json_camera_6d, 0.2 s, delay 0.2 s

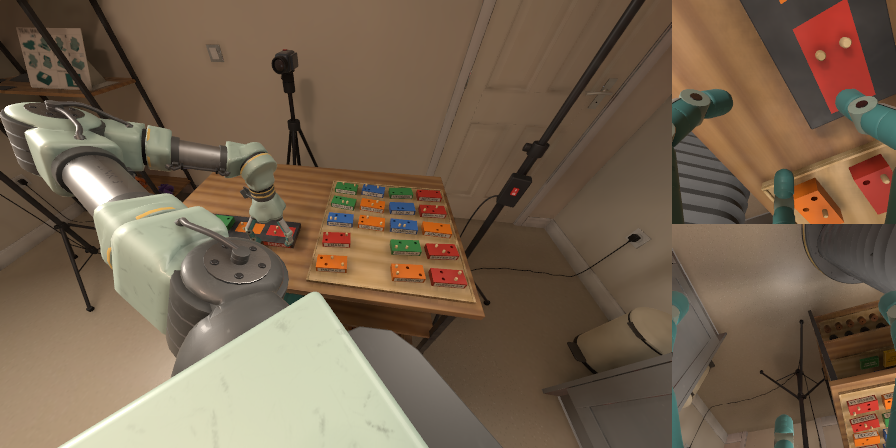R 380 282 115, 0 71 71, -57 -58 58, 142, tips 0 -82 147, 71 41 147, -71 41 147. L -182 31 673, 0 70 71, 12 -71 70, 85, tips 0 51 147, 44 -25 146, -44 -25 147. Base. Head 55 45. Camera 576, 0 -71 -71
{"right": {"position": [0.380, 0.282, 0.115], "rotation": [-0.819, 0.406, -0.406, -0.574, -0.579, 0.580], "gripper": 0.142, "thumb": [0.000, -0.082, 0.147], "index": [0.071, 0.041, 0.147], "middle": [-0.071, 0.041, 0.147]}, "left": {"position": [-0.182, 0.031, 0.673], "rotation": [-0.993, -0.084, 0.082, 0.117, -0.708, 0.697], "gripper": 0.085, "thumb": [0.000, 0.051, 0.147], "index": [0.044, -0.025, 0.146], "middle": [-0.044, -0.025, 0.147]}, "base": [0.000, 0.000, 0.000], "head": [0.960, 0.785]}

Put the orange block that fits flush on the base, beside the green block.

{"right": {"position": [0.380, 0.282, 0.115], "rotation": [-0.819, 0.406, -0.405, -0.574, -0.580, 0.579], "gripper": 0.142, "thumb": [0.000, -0.082, 0.147], "index": [0.071, 0.041, 0.147], "middle": [-0.071, 0.041, 0.147]}, "left": {"position": [-0.063, 0.075, 0.643], "rotation": [-0.996, -0.063, 0.062, 0.088, -0.710, 0.699], "gripper": 0.086, "thumb": [0.000, 0.051, 0.147], "index": [0.044, -0.026, 0.146], "middle": [-0.045, -0.025, 0.146]}, "base": [0.000, 0.000, 0.000], "head": [0.959, 0.785]}
